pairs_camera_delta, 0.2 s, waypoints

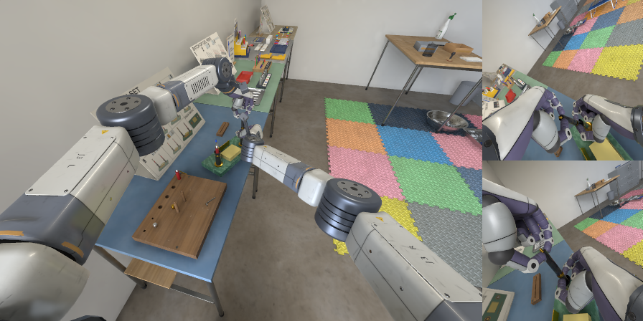R 3 -126 821, -56 -17 81, 78 -43 45, 0, tips 18 35 106, 19 56 108, 7 45 62, -10 43 56, -22 42 51. L 8 -173 771, -2 72 70, -72 47 -51, 2, tips 18 -33 107, 19 -56 109, 6 -44 63, -10 -41 57, -22 -41 52. Head 12 44. Camera 1348, 0 -72 -69

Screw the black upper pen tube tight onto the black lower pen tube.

R: position x=+1 y=+0 z=+0 rotation rx=-0.1 ry=+0.0 rz=+0.1 grip=-1 thumb thumb_x=+2 thumb_y=+16 thumb_z=-8 index index_x=+4 index_y=-15 index_z=-12 middle middle_x=+0 middle_y=-1 middle_z=+1 ring ring_x=+0 ring_y=+0 ring_z=+0 little little_x=+1 little_y=-1 little_z=+0 | L: position x=+0 y=+0 z=+0 rotation rx=+0.0 ry=-1.7 rz=-1.6 grip=+7 thumb thumb_x=+0 thumb_y=+6 thumb_z=+1 index index_x=-1 index_y=-7 index_z=-1 middle middle_x=+0 middle_y=+0 middle_z=+2 ring ring_x=+0 ring_y=+1 ring_z=+2 little little_x=+0 little_y=+1 little_z=+1
